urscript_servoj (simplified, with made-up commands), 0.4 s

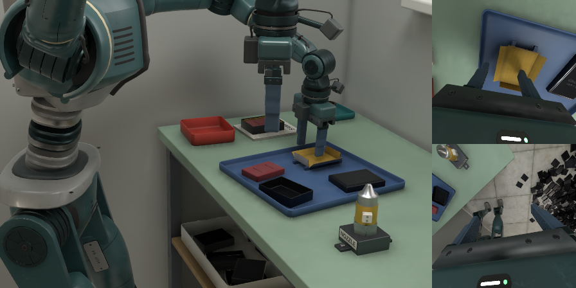R joints -23 135 28 111 -52 74 -144, 401 -282 1172, 0 0 -100, 0 -100 0, 110. L joints 89 45 -117 80 92 -67 -112, 508 316 892, -4 7 -100, 55 -83 -8, 63. Torso joints 474. Base. Camera 383 -1337 1514, -6 93 -35, 100 7 1
right: servoj([-0.4062, 2.3551, 0.4923, 1.9387, -0.9097, 1.2963, -2.5130])
right: rq_move(0)
left: servoj([1.5488, 0.7811, -2.0342, 1.3902, 1.6053, -1.1685, -1.9469])
left: rq_move(109)
set_torso([0.474])
set_base([0.000, 0.000, 0.0000])

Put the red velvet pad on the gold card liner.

right: servoj([-0.4035, 2.3555, 0.4932, 1.9379, -0.9082, 1.2990, -2.5133])
left: servoj([1.6122, 0.8748, -2.0770, 1.8156, 1.4740, -1.1291, -1.5206])
left: rq_move(78)
set_torso([0.473])
set_base([0.000, 0.000, 0.0002])
